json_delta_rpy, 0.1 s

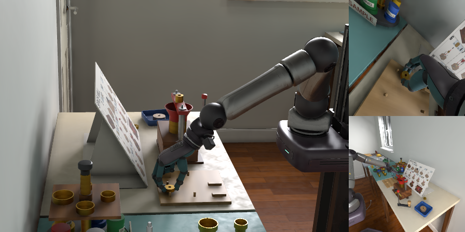R 572 313 27, 0 0 -100, 100 0 0, 20, tips 15 30 124, 23 66 125, 6 65 125, -10 40 60, -21 39 54. Base. Camera 776 1777 801, -13 -93 -35, -99 12 4

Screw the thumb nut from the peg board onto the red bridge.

{"arm": {"position": {"x": -0.1, "y": 0.0, "z": 4.6}, "grip": 0.05, "ring": {"ring_x": 0.1, "ring_y": 0.9, "ring_z": -1.3}, "little": {"little_x": -0.3, "little_y": 1.0, "little_z": -1.1}}}
